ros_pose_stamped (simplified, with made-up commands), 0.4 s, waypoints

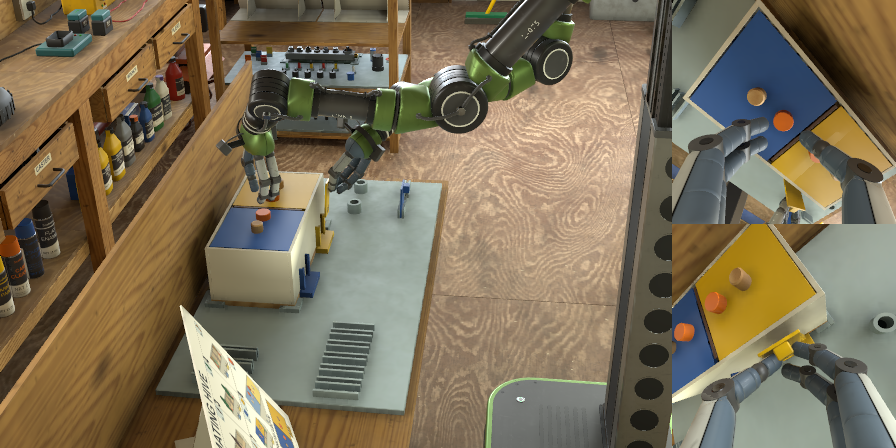R 576 122 152, 53 9 -84, -38 -86 -33, 4, tips 0 -11 144, 12 16 147, -12 4 143. L 705 260 207, 1 1 -100, 64 -77 0, 33, tips 0 26 145, 12 -25 147, -12 -25 146. Base. Camera 234 1908 1089, 17 -85 -49, -99 -17 -4
right_pose: {position: {x: 0.5758, y: 0.1216, z: 0.1522}, orientation: {x: -0.929, y: 0.239, z: -0.259, w: 0.113}}
right_gripper: {position: 0.0039}
right_thumb: {thumb_x: 0.0000, thumb_y: -0.0110, thumb_z: 0.1441}
right_index: {index_x: 0.0115, index_y: 0.0164, index_z: 0.1472}
right_middle: {middle_x: -0.0115, middle_y: 0.0037, middle_z: 0.1425}
left_pose: {position: {x: 0.7046, y: 0.2604, z: 0.2072}, orientation: {x: -0.939, y: -0.343, z: -0.007, w: 0.003}}
left_gripper: {position: 0.0335}
left_thumb: {thumb_x: 0.0000, thumb_y: 0.0257, thumb_z: 0.1452}
left_index: {index_x: 0.0115, index_y: -0.0248, index_z: 0.1468}
left_middle: {middle_x: -0.0115, middle_y: -0.0249, middle_z: 0.1464}
base: {forward: 0.0000, left: 0.0000, turn_left: 0.000}

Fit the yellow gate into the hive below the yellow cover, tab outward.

right_pose: {position: {x: 0.5800, y: 0.1292, z: 0.1538}, orientation: {x: -0.928, y: 0.240, z: -0.260, w: 0.119}}
right_gripper: {position: 0.0000}
right_thumb: {thumb_x: 0.0000, thumb_y: -0.0029, thumb_z: 0.1410}
right_index: {index_x: 0.0115, index_y: -0.0003, index_z: 0.1411}
right_middle: {middle_x: -0.0115, middle_y: 0.0043, middle_z: 0.1424}
left_pose: {position: {x: 0.7039, y: 0.2601, z: 0.2077}, orientation: {x: -0.939, y: -0.343, z: -0.007, w: 0.003}}
left_gripper: {position: 0.0337}
left_thumb: {thumb_x: 0.0000, thumb_y: 0.0260, thumb_z: 0.1453}
left_index: {index_x: 0.0115, index_y: -0.0241, index_z: 0.1470}
left_middle: {middle_x: -0.0115, middle_y: -0.0246, middle_z: 0.1467}
base: {forward: 0.0000, left: -0.0001, turn_left: 0.000}
